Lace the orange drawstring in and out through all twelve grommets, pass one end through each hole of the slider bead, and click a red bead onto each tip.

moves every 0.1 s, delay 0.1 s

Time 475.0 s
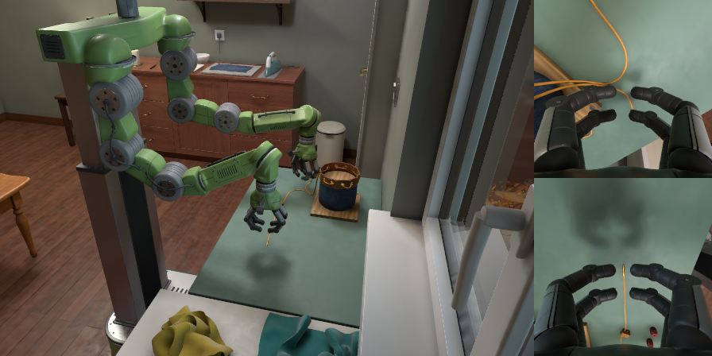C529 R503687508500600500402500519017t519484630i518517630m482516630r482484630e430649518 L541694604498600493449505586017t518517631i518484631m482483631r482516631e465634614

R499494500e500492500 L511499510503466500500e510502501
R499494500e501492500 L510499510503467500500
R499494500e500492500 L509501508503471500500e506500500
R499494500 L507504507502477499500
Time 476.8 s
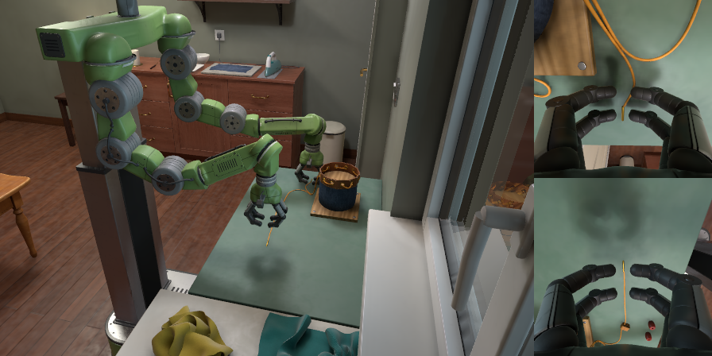C529 R503682508500600500402500519017t519484630i518517630m482516630r482484630e430644518 L548704611500600501404500527017t518517631i518484631m482483631r482516631e471636615

L499507500
L499504499
R499499500
hold
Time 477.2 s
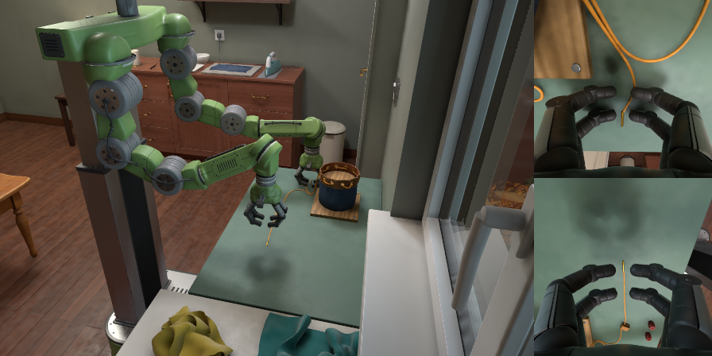C529 R502682508500600500402500519017t519484630i518517630m482516630r482484630e430644518 L548707611500600501404500527016t518516629i518484631m482483631r482516631e471637615

L499502500t500501502
Lt500500502i500502500m500502500r500498500
Lt500496502i500505500m500505500r500495500
L498502500500500500500i500505500m500505500r500495500
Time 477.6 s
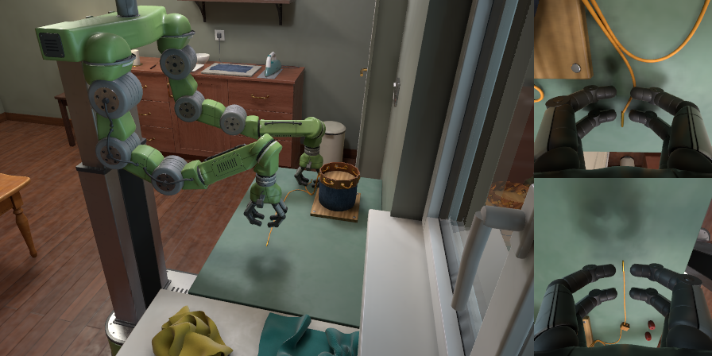C529 R502681508500600500402500519017t519484630i518517630m482516630r482484630e430644518 L548707611500600500404500527016t518516629i518484631m482484631r482516631e471637615

Lt500502501i500506500m500505500r500495500
Li500506500m500505500r500495500
Li500506500m500505500r500495500
Li500505500m500505500r500495500
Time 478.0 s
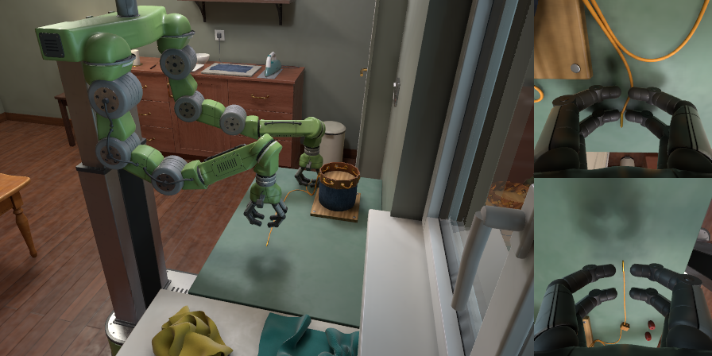C529 R502681508500600500402500519017t519484630i518517630m482516630r482484630e430644518 L548707611500600500404500527008t518513629i518490631m482489631r482511631e471637615

Li500505500m500505500r500495500
Li500505500m500500499r500500499
Lt500499501i500502499m500503498r500497498
Lt500496500i500504497m500507496r500494496
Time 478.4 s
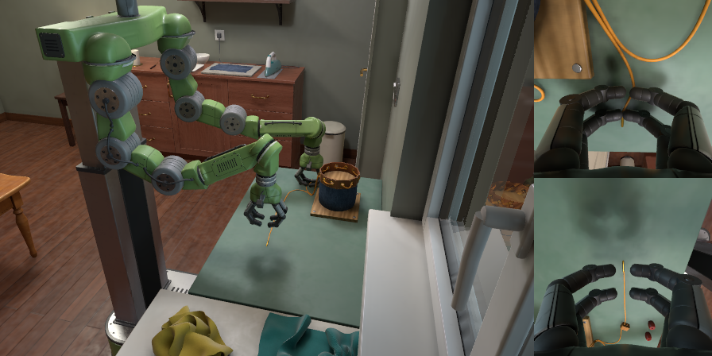C529 R502681508500600500402500519017t519484630i518517630m482516630r482484630e430644518 L548707610501600500404501527003t518515629i518497631m482492632r482507632e471637615

Lt500496500i500504497r500493497
hold
Lt500498500
Lm500508496r500493496
Lt500498500
hold
Li500503498
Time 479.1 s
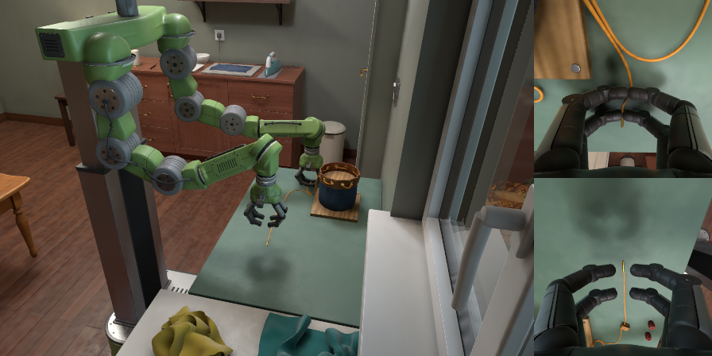C529 R502681508500600500402500519017t519484630i518517630m482516630r482484630e430644518 L548707611501600500404500527000t518512629i518499629m482492631r482507631e471637615

hold
Lt500498500i500504498m500509496r500492496
L499499500t500495498i500508495m500514493r500487493
L499496500t500493497i500511493m500516491r500485491
L499493500t500492497i500511492m500517490r500483490
L499491500t500492496i500512491m500518488r500482488
L498490500t500491496i500513491r500481488
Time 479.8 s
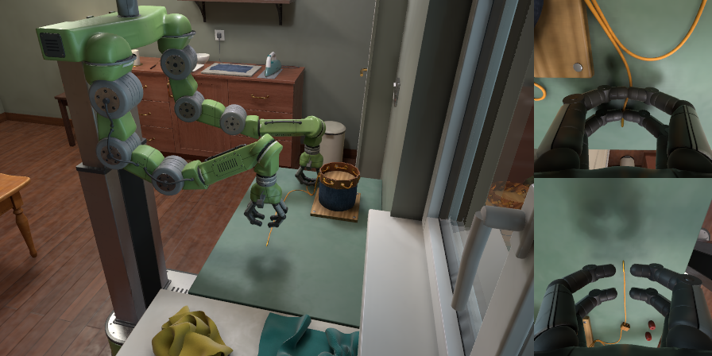C529 R503682508500600500402500519017t519484630i518517630m482516630r482484630e430644518 L548705611500600500404500527000t518511629i518499629m482493632r482507632e471637615

L498488500t500491495i500514490m500520487r500480487
L499486500i500515490
L499486499t500490494i500515489m500520486r500480486
L499490499
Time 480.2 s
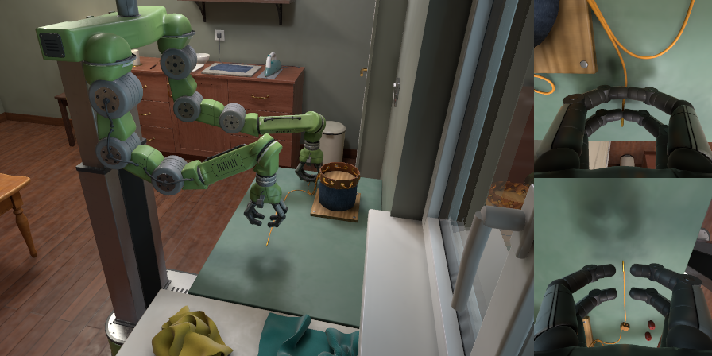C529 R502681508500600500402500519017t519484630i518517630m482516630r482484630e430644518 L548701611501600500404500527000t518510629i518499630m482493632r482507632e470635615

L499495500m500520486
hold
hold
hold
R499500504501501499500t500501500 L498492506501497500500
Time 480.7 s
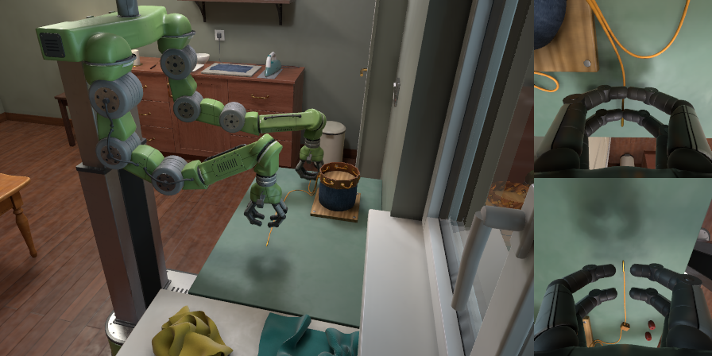C529 R503681508500600500402500519017t519484630i518517630m482516630r482484630e430644518 L548699611500600500404500527000t518510629i518499630m482493632r482507632e470634615

R499500507501502499500t500504498i500496498m500496498r500504498 L498484514501494500500
R499500509501503499500t500502500i500498500m500498500r500502500 L498474524501490500500
R499500510501503499500t500502499i500497499m500497499r500503499e498496502 L497467531502486500500e502493506
R499500512502503498500t500505498i500493497m500493497r500507497 L497460537503483500500
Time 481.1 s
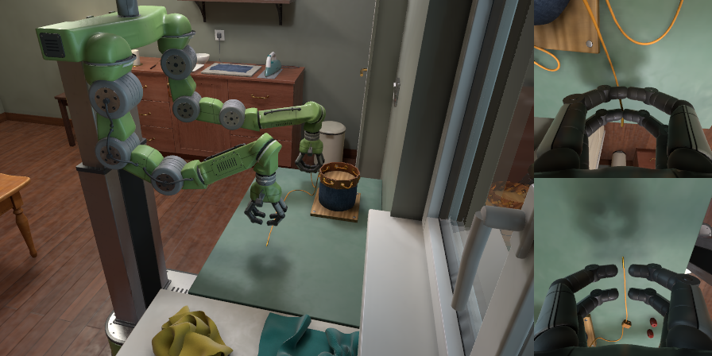C529 R503682511501600501403501523012t519487630i518515629m482514630r482486630e429644519 L547691617500600502401500517000t518510629i518499630m482493632r482507632e470632617

R499500513502504498500t500499501i500500501m500500501r500500501 L497457540503482500500
R500501516503505498500i500501502 L497458539503483500500
R500501518503506498500t500497502 L497464537503485501500
R500501519503506498500 L497476535503490501500
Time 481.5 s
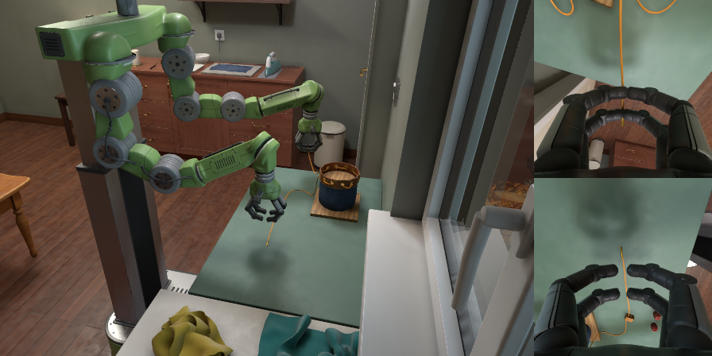C529 R503682517504600504404502528011t519486630i518513630m482513630r482487630e428644520 L546675633500600506400501492000t518510629i518499630m482493632r482507632e470626622

R500501519503506498500e499502502 L496487533e502488512
R500502521504506497500 L495494533501499500500
R500502523504506497500 L494495535
R499502524505507497500 L493497535
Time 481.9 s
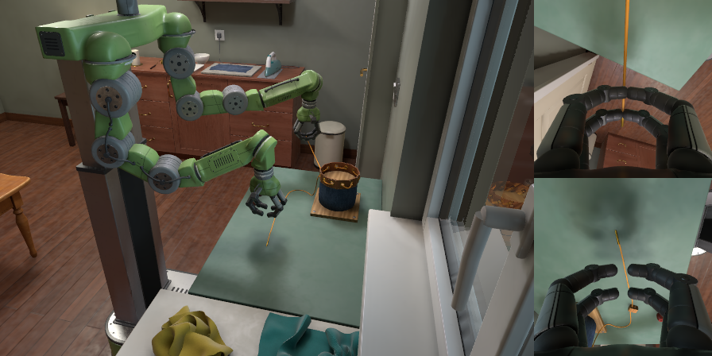C529 R504683524507599508407504536012t519486631i518514631m482514631r482486631e426645522 L546670645499600507401500486000t518510629i518499630m482493632r482507632e471621627

R500501524505507497500 L494497535
R500501524505507498500 L494497535
R500501523504507498500 L494497535
R500501523505507498500 L494497534
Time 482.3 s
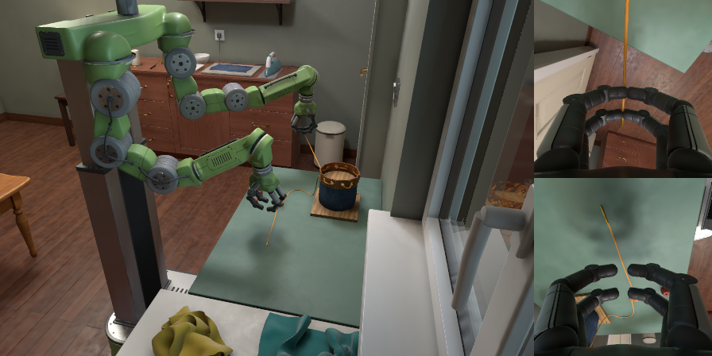C529 R504684535512598513411504546012t519486631i518514631m482514631r482486631e423646523 L543669661499600507401500486000t518510629i518499630m482493632r482507632e471620632

R500502524505507497500 L495496534
R500501524505507497500 L494496534
R500502523505507498500 L494496534
R500501521505506498500 L494497534
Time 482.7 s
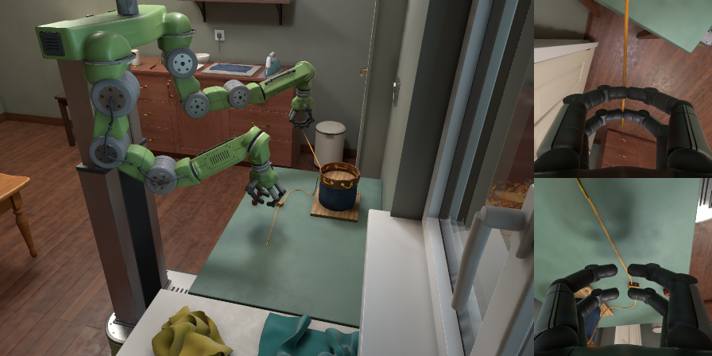C529 R505684544516597517416504554012t519486631i518514631m482514631r482486631e421647525 L542668673499600507401500486000t518510629i518499630m482493632r482507632e472619639

R500501519504506498500 L495497534
R500501518504505498500 L495496534
R499501517504505499500 L494496534e504497518
R499501515504504499500e500502501 L494496533e505499518
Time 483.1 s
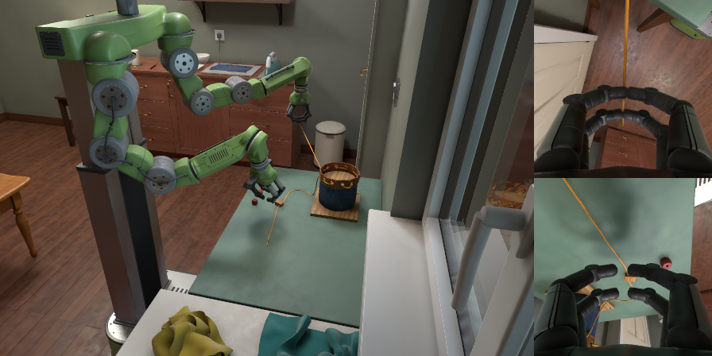C529 R505685553521595522422503562012t519486631i518514631m482514631r482486631e420648526 L540667689499600507401500486000t518510629i518499630m482493632r482507632e474617646

R499501513504504499500e497501502 L494497533
R500500511503503499500e497500501 L494495534
R499500509502503499500 L494496532
R499500508502502499500 L495496528
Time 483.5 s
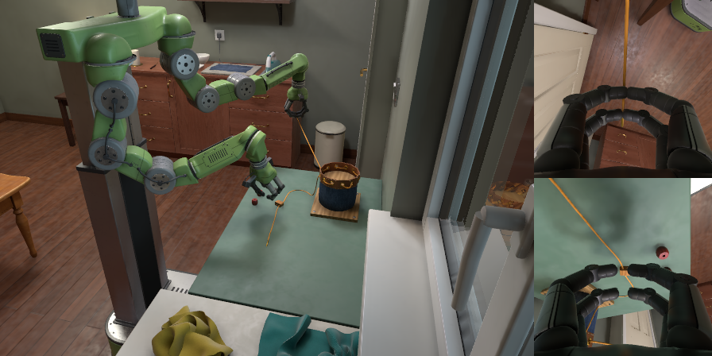C529 R506686559523594525425501566012t519486631i518514631m482514631r482486631e419649527 L538666703499600507401500486000t518510629i518499630m482493632r482507632e476616654

R499500506502502499500 L496497522
R499500504 L497498513
hold
hold
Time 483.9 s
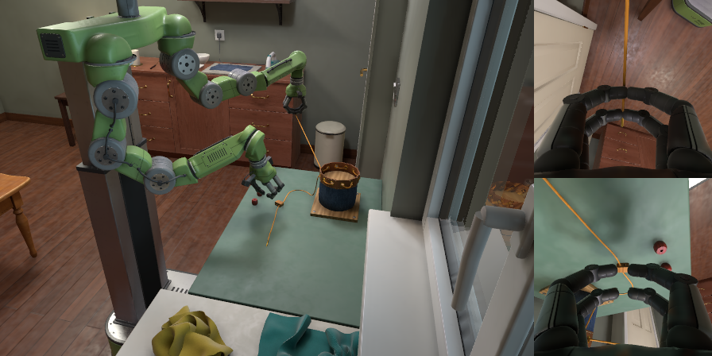C529 R506686562524594526427500568012t519486631i518514631m482514631r482486631e418649527 L537665711499600507401500486000t518510629i518499630m482493632r482507632e477613659

hold
hold
R499499499
L499499498
hold
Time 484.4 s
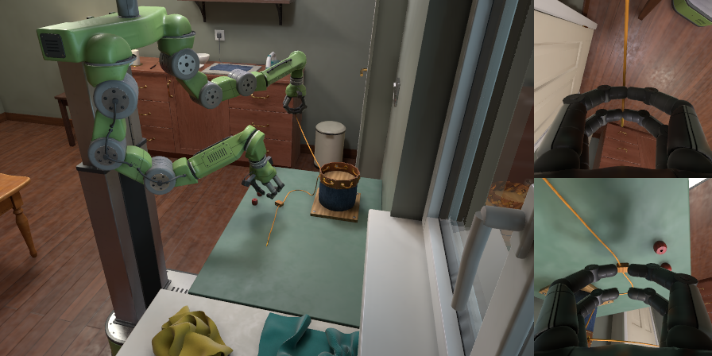C529 R506686562524593526427500568012t519486631i518514631m482514631r482486631e418649527 L537665711499600508401500486000t518510629i518499630m482493632r482507632e477613659

R499499499
L499498499
hold
L499498500
R500500500 L497498507500501500500
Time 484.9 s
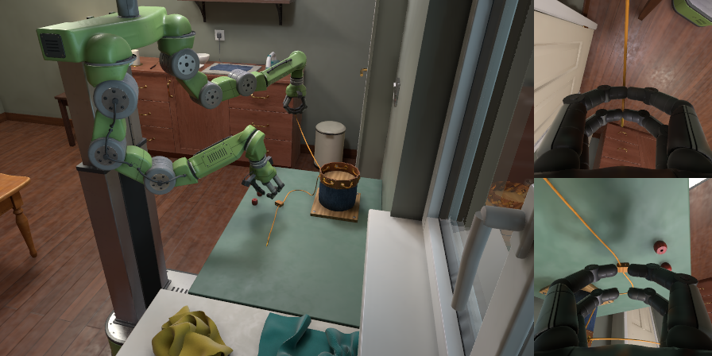C529 R506686561524593526427500568012t519486631i518514631m482514631r482486631e419649527 L537665711499600508401500486000t518510629i518499630m482493632r482507632e477613659

R500502500 L496498512500503500500
R500502500 L497501503500510500500
R500502501 L499502489499518501500
R500502501 L499505474499526502500
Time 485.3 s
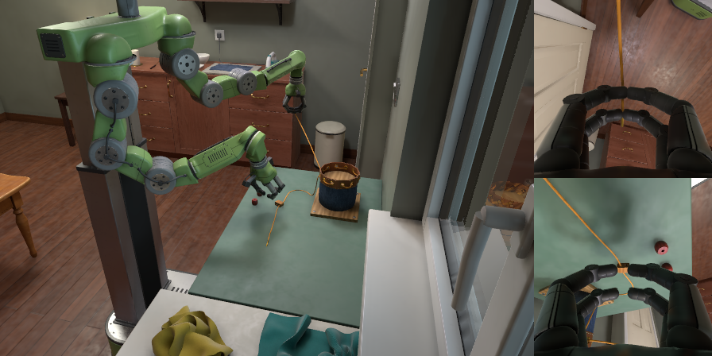C529 R506686562524594526427500568012t519486631i518514631m482514631r482486631e419649527 L536665714499600508400500492000t518510629i518499630m482493632r482507632e477613661

R500502500500499500500 L499505467499532502500
R500502500 L500507463499535502500
R500501500 L500507463499536502500
R500502501 L500508463499536503500
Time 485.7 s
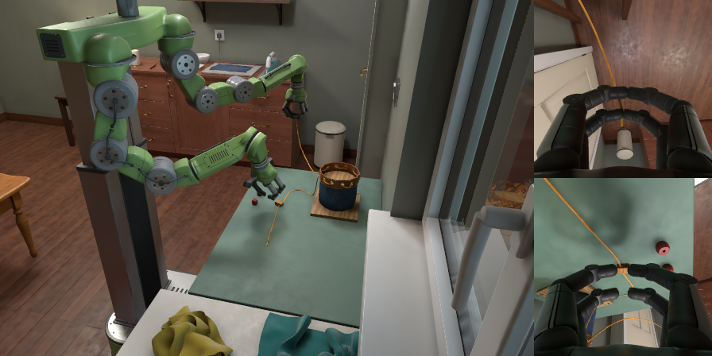C529 R507688562524594526426500567012t519486631i518514631m482514631r482486631e419649527 L537668702500600507406497534000t518510629i518499630m482493632r482507632e475619654

R500502501500499500500 L500508464499536503500
R500502501 L500507464499536502500
R500502500 L500507464498536502500
R500502500 L500507463498536502500
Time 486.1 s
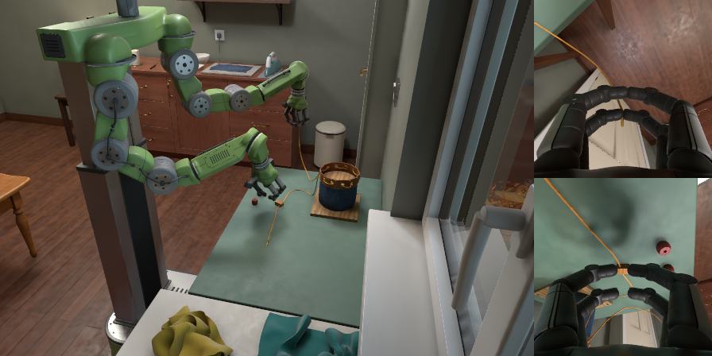C529 R507689563523594526425500567012t519486631i518514631m482514631r482486631e420650528 L537672685500600506440495580000t518510629i518499630m482493632r482507632e472625645

R500502501e501499500 L500507463499536502500e497515484
R501503501500499500500e501498501 L500507463499536502500e497515484
R501504501e502497500 L500507464499535502500e497513485
R501503501 L500507464499535502500
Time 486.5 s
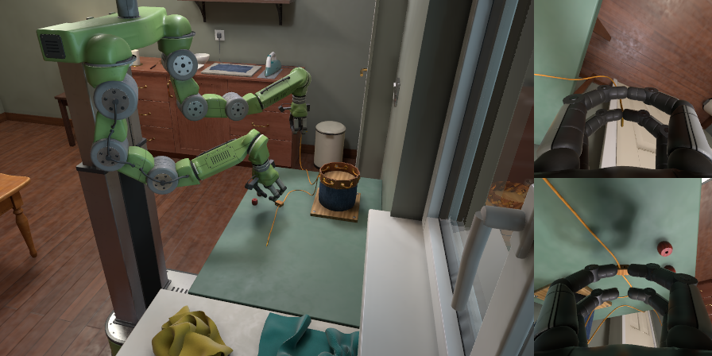C529 R508690563523594526425500566012t519486631i518514631m482514631r482486631e420649528 L538675670500600505487495599000t518510629i518499630m482493632r482507632e470632638

R500503502500499500500 L500507464499536502500
R500503501 L500507464498536501500
R501504501 L500507463498536501500
R501504501500499499500 L500507464499536501500
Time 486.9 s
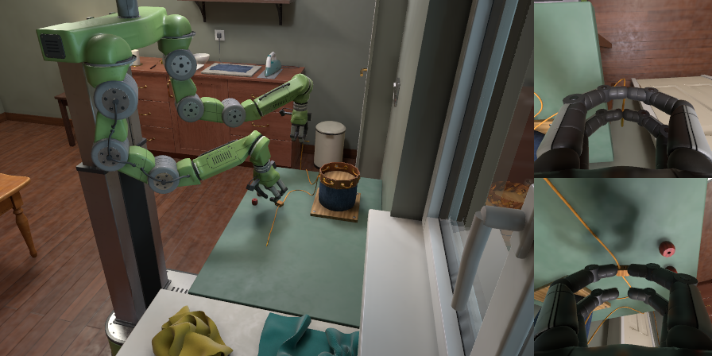C529 R508692564522594526424500565012t519486631i518514631m482514631r482486631e421649528 L538678656500600503538497593000t518510629i518499630m482493632r482507632e468636632

R501503502 L500507464499536501500
R501503501500499500500 L500507464499535501500
R501504501 L500507464499535501500
R501504501501499500500 L500507464499536501500
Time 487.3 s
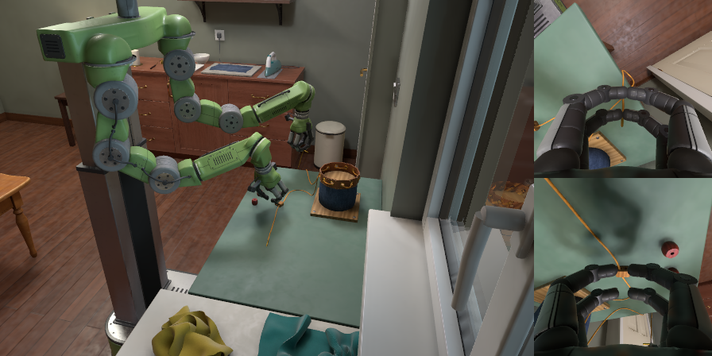C529 R509693565522594527423500564012t519486631i518514631m482514631r482486631e422649528 L539682641500600503578499562000t518510629i518499630m482493632r482507632e466640626

R501503501 L500507464499536501500
R501502501 L500507463498536500500
R500502501500499499500 L500507463498536500500
R500502501 L500507464499536500500
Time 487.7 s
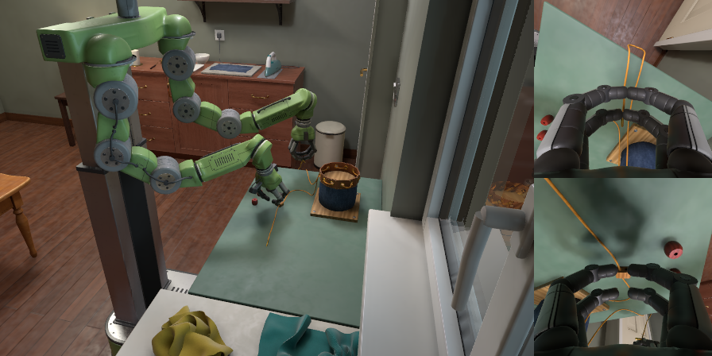C529 R510695566522594528423500563012t519486631i518514631m482514631r482486631e423650529 L539685626500600501599500515000t518510629i518499630m482493632r482507632e466643621

R500502501 L500506464499535500500
R500502501 L500507464499535500500
R499502500 L500507464499535500500
R500502500500499500500 L500506466499534500500
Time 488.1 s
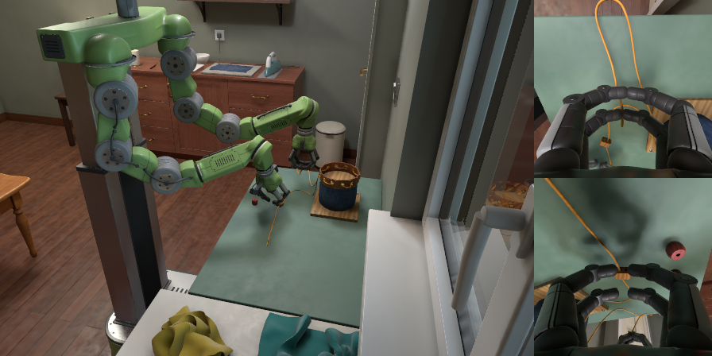C529 R511696566522593528422500563012t519486631i518514631m482514631r482486631e423650529 L540688611499600501594501465000t518510629i518499630m482493632r482507632e466646616

R500502501 L498507468499530500500
R500501501 L492510471499521500500
R500501501e502506501 L484515473499511500500e495504495
L479517476
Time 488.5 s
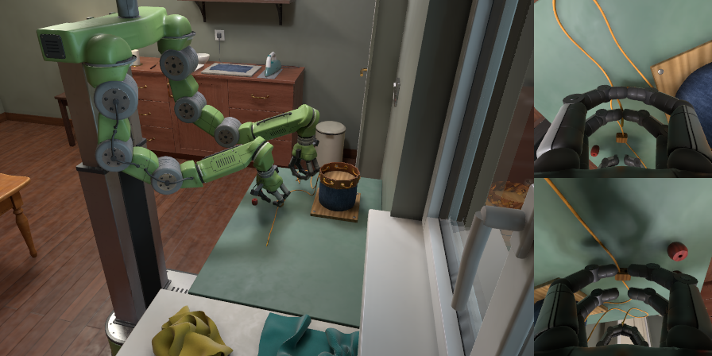C529 R511697566522594528422500562012t519486631i518514631m482514631r482486631e423650529 L538692599499600500575501434000t518510629i518499630m482493632r482507632e466648611

R500501501 L478517478
R500501501 L481515481500500499500
R500502501500499500500 L485512485
L492507491
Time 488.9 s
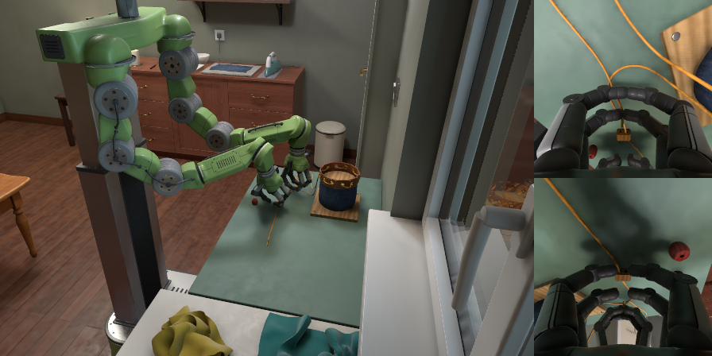C529 R511698567522594528422500562012t519486631i518514631m482514631r482486631e424652529 L531699590500600500574500433000t518510629i518499630m482493632r482507632e458652609

L496503497
hold
hold
L499499499
hold
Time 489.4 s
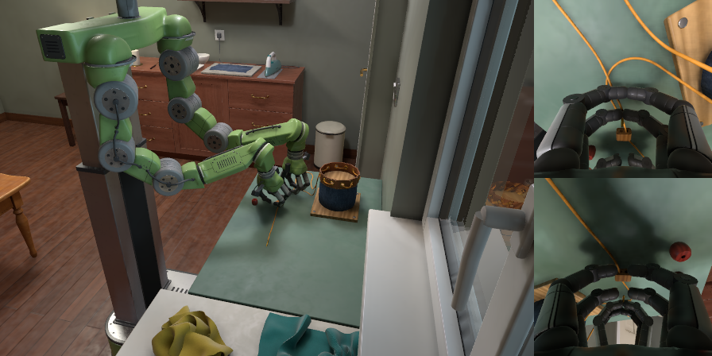C529 R512698567522594528421500561012t519486631i518514631m482514631r482486631e424652529 L529700589500600500574500433000t518510629i518499630m482493632r482507632e456653609

hold
L499499500
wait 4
L499499501
hold
hold
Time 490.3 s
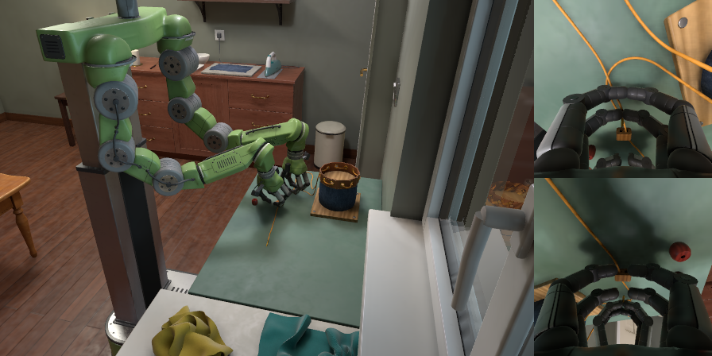C529 R511698567522594528421500562012t519486631i518514631m482514631r482486631e424652529 L529700589500600500574500433000t518510629i518499630m482493632r482507632e456653609

hold
R500505502 L495504497
R501511504501500499500 L492508494
R502513504 L490511492
R502511503 L490510491
